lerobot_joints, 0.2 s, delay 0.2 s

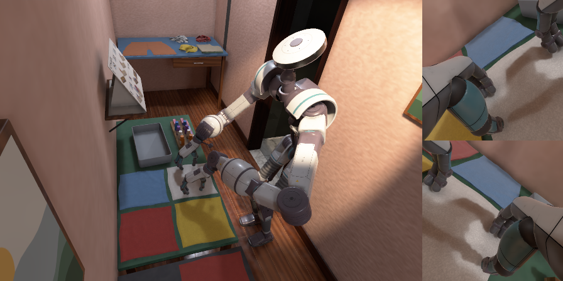R joints 45 27 -43 121 14 -91 45, 605 -47 31, -4 1 -100, 100 9 -4, 55, tips 22 20 153, 30 96 154, 6 96 154. L joints 86 53 -92 123 30 -68 77, 611 143 30, -2 1 -100, -100 9 2, 55, tips 21 -20 153, 30 -95 154, 6 -96 154. Torso joints 495. Base. Camera 861 1038 1110, -27 -74 -62, -96 29 7
{"right_j1.pos": 44.6, "right_j2.pos": 27.2, "right_j3.pos": -42.8, "right_j4.pos": 120.8, "right_j5.pos": 13.7, "right_j6.pos": -91.3, "right_j7.pos": 45.4, "right_grip.pos": 46, "right_thumb_x.pos": 21.5, "right_thumb_y.pos": 20.2, "right_thumb_z.pos": 153.2, "right_index_x.pos": 30.3, "right_index_y.pos": 96.0, "right_index_z.pos": 154.3, "right_middle_x.pos": 5.8, "right_middle_y.pos": 95.9, "right_middle_z.pos": 154.3, "left_j1.pos": 86.1, "left_j2.pos": 53.3, "left_j3.pos": -92.4, "left_j4.pos": 122.7, "left_j5.pos": 29.8, "left_j6.pos": -68.3, "left_j7.pos": 76.7, "left_grip.pos": 46, "left_thumb_x.pos": 21.0, "left_thumb_y.pos": -20.4, "left_thumb_z.pos": 153.1, "left_index_x.pos": 29.7, "left_index_y.pos": -95.5, "left_index_z.pos": 154.5, "left_middle_x.pos": 6.0, "left_middle_y.pos": -95.8, "left_middle_z.pos": 154.5, "t1.pos": 495.5, "forward.pos": 0.0, "left.pos": 0.0, "turn_left.pos": 0.0}

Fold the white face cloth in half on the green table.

{"right_j1.pos": 44.2, "right_j2.pos": 27.2, "right_j3.pos": -43.0, "right_j4.pos": 120.2, "right_j5.pos": 13.3, "right_j6.pos": -90.5, "right_j7.pos": 45.4, "right_grip.pos": 47, "right_thumb_x.pos": 21.6, "right_thumb_y.pos": 19.9, "right_thumb_z.pos": 153.2, "right_index_x.pos": 30.2, "right_index_y.pos": 96.0, "right_index_z.pos": 154.3, "right_middle_x.pos": 5.9, "right_middle_y.pos": 96.2, "right_middle_z.pos": 154.2, "left_j1.pos": 85.3, "left_j2.pos": 53.1, "left_j3.pos": -92.5, "left_j4.pos": 122.1, "left_j5.pos": 29.0, "left_j6.pos": -67.8, "left_j7.pos": 76.9, "left_grip.pos": 46, "left_thumb_x.pos": 21.2, "left_thumb_y.pos": -20.2, "left_thumb_z.pos": 153.1, "left_index_x.pos": 29.6, "left_index_y.pos": -95.6, "left_index_z.pos": 154.5, "left_middle_x.pos": 6.0, "left_middle_y.pos": -95.4, "left_middle_z.pos": 154.4, "t1.pos": 495.5, "forward.pos": 0.0, "left.pos": 0.1, "turn_left.pos": 0.0}
